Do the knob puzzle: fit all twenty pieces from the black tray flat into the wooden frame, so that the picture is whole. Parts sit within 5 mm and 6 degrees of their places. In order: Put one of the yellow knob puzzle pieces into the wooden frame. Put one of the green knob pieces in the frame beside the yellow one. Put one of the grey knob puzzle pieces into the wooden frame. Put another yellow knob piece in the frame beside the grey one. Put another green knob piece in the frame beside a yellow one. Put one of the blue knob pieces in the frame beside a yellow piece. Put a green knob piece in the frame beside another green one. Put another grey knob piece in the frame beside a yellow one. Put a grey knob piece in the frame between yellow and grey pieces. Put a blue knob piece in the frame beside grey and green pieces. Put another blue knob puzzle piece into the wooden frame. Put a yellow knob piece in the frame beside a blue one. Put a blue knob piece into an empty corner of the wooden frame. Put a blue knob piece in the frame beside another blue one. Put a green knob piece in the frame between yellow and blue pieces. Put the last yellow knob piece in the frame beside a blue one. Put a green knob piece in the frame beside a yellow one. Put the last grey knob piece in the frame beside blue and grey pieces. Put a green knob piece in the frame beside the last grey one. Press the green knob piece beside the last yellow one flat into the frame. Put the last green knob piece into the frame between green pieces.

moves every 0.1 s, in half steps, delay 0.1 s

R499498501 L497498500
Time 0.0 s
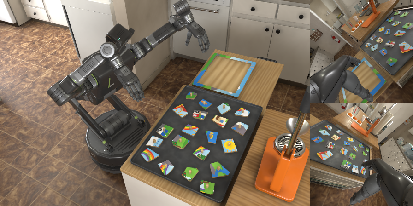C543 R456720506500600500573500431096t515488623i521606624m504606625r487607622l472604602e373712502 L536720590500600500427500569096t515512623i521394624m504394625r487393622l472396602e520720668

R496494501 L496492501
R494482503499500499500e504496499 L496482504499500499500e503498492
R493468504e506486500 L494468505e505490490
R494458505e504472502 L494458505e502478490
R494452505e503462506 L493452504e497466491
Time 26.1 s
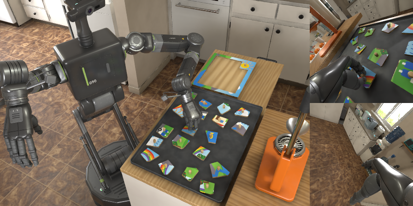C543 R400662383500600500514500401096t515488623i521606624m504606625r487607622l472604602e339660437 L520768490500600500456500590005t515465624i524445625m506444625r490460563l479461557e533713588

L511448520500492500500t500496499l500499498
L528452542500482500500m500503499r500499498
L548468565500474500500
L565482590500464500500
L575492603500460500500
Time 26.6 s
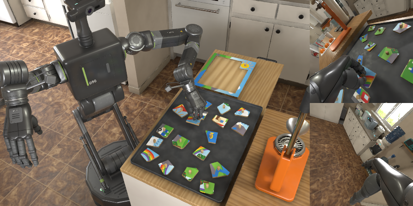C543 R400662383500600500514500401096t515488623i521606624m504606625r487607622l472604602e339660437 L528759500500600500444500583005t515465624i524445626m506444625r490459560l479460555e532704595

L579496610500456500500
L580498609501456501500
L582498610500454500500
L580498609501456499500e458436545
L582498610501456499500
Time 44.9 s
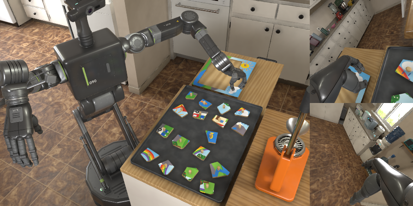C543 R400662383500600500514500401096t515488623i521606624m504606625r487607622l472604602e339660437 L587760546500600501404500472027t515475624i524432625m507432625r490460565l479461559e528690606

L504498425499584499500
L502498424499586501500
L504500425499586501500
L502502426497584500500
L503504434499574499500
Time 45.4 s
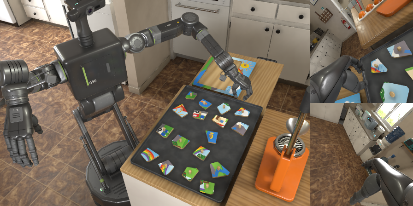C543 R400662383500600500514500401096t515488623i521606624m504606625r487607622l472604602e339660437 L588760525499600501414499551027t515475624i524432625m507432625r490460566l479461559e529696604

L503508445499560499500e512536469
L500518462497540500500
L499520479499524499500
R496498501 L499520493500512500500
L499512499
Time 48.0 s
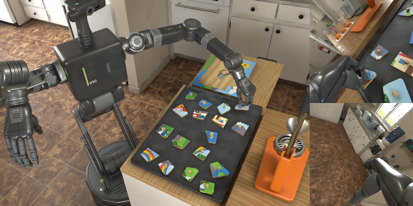C543 R400662383500600500514500401096t515488623i521606624m504606625r487607622l472604602e339660437 L589760522500600500441500581005t516465624i524445625m506445625r490460562l478460556e529693605

L503492632
L504504642500498500500
L504512636
L506518637
L505522630
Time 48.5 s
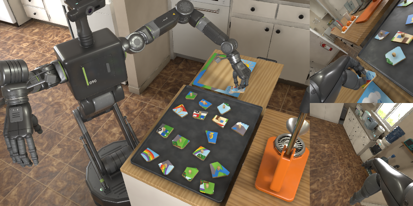C543 R399662384500600500514500401096t515488623i521606624m504606625r487607622l472604602e339660437 L591760556501600500440500580005t515466624i524446625m506445625r490459561l478459555e519678616

L503530618500498500500
L500538593
L500540558e492532515
L499536525e500536508
L500526506e503528503
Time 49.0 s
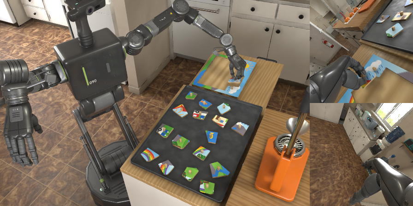C543 R399662384500600500514500401096t515488623i521606624m504606625r487607622l472604602e339660437 L592769580500600499439501579005t515466624i524446625m506445625r490459561l478459555e516684622

L499516501
hold
Lt498495498r500499499l501500499
hold
hold
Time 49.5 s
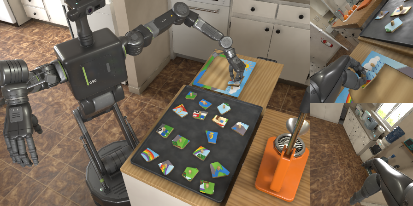C543 R399662384500600500514500401096t515488623i521606624m504606625r487607622l472604602e339660437 L592772580500600500439500579005t514466624i524446625m506445625r490459560l479459555e516685622

L497500497500508500500
L496502496501520499500
L496504496500522497500
L497504500
L497506500500504500500
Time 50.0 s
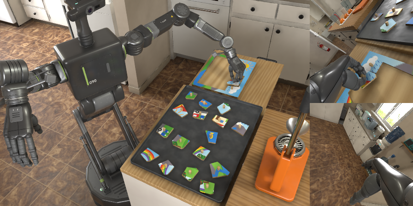C543 R399662384500600500514500401096t515488623i521606624m504606625r487607622l472604602e339660437 L591773580501600500448500585005t514466624i523446625m506445625r490458560l479459554e517687622

L497506500
L500506497e501510499
L502506496e499514501
L502504493
L499502496
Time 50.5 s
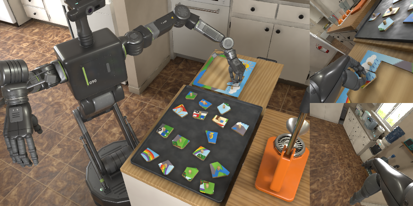C543 R399662384500600500514500401096t515488623i521606624m504606625r487607622l472604602e339660437 L592775580501600500449501586005t514466624i523446625m506445625r490458560l479459554e517689622

hold
L499500499
hold
hold
hold
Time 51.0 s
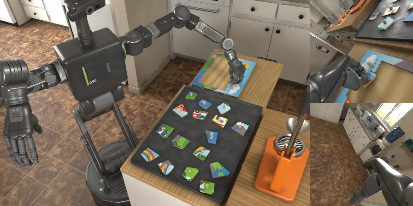C543 R399662384500600500514500401096t515488623i521606624m504606625r487607622l472604602e339660437 L592776579501600500449500586005t514466624i523446625m506445625r490458560l479459554e517690621

L499498499496498501500t500497500i500501500m500501500
L499500499492496500500t501500500i500501500m500501500
Lt500501500i500499500m500499500
Lt500501500i500498500m500498500
Lt500502500i500497500m500497500
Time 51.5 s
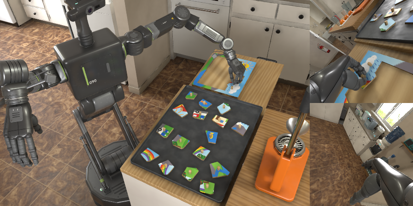C543 R399662384500600500514500401096t515488623i521606624m504606625r487607622l472604602e339660437 L592776579501600496448504585007t514468624i524446625m506445626r490458560l479459554e517690622

L499496499t500503500i500496500m500497500
L499486499t500508500i500489500m500489500r500500502l500500502
L496472498i500489500r500502503l500502503e490500512
L489454491500506500500t501503500r500501505
L475440477500514500500r500501503l500501503
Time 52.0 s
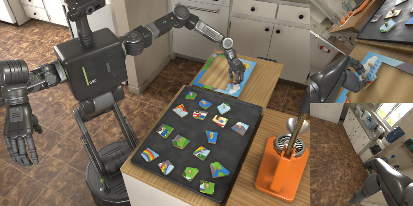C543 R400662384500600500514500401096t515488623i521606624m504606625r487607622l472604602e339660437 L592774579501600496448504585024t514475624i524435625m506435626r490459562l479460556e516690623

L452444449503532500500r500500502
L429454424503548500500r500500501
L410464404503562500500m501500500r500500501
L404470398503566500500
L399478392503570500500
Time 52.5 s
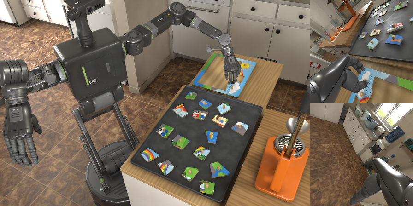C543 R399662384500600500514500401096t515488623i521606624m504606625r487607622l472604602e339660437 L576761563501600498482502598027t515475624i524432625m506432626r490460566l478461559e513687626

L400486394503568500500l500500501
L397494391501570501500
L399498392501568501500
L397498391501570501500
L396498392501570501500
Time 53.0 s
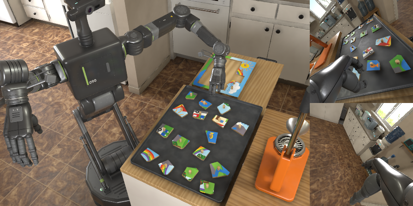C543 R399662384500600500514500401096t515488623i521606624m504606625r487607622l472604602e339660437 L553759539500600500535500594027t515475624i524432625m507432626r490460566l478461560e519689619

L397498394499568501500
L400498396499568501500
L397496394500568500500
L399498395500568500500
L399498395500568500500
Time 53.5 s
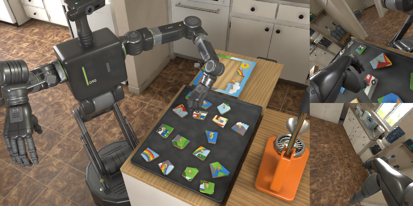C543 R400662384500600500514500401096t515488623i521606624m504606625r487607622l472604602e339660437 L527759512500600500583500556027t515475624i524432625m507432626r490460566l478461560e533696596

L397498394499568501500e525532342
L399498395500568500500e511522336
L399498395500568500500e494516330
L400496396500568500500
L396496395500568500500
